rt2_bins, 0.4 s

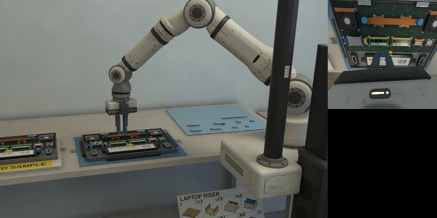R 423 497 898, 1 0 -100, 11 -99 0, 15. Base. Camera -994 756 1430, 91 -28 -30, -28 -96 1

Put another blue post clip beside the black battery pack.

0 94 178 120 130 128 153 232 128 128 128
